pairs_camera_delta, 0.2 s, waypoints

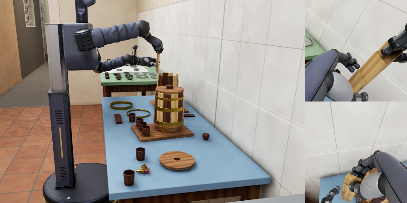R 40 -365 1972, 13 70 70, 94 14 -32, 5, tips 15 38 124, 24 58 125, 6 58 125, -10 42 56, -22 41 51. L 31 -278 2015, 90 41 -14, -31 39 -87, 54, tips 15 -12 124, 24 -81 125, 6 -81 125, -10 -41 64, -22 -40 57. Base. Camera 559, 2 -96 -27

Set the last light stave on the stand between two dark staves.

R: position x=-1 y=-1 z=-1 grip=-5 thumb thumb_x=+3 thumb_y=+22 thumb_z=-9 index index_x=-2 index_y=-10 index_z=-4 middle middle_x=+0 middle_y=-11 middle_z=-5 ring ring_x=+0 ring_y=-1 ring_z=+0 little little_x=+1 little_y=+0 little_z=+1 | L: position x=-4 y=-2 z=+1 rotation rx=+0.4 ry=+0.3 rz=+0.2 grip=+1 thumb thumb_x=+0 thumb_y=+0 thumb_z=+0 index index_x=+0 index_y=+0 index_z=+0 middle middle_x=+0 middle_y=+0 middle_z=+0 ring ring_x=+0 ring_y=+0 ring_z=+2 little little_x=+1 little_y=+0 little_z=+1 | base forward=+0 left=+0 turn_left=+0.0
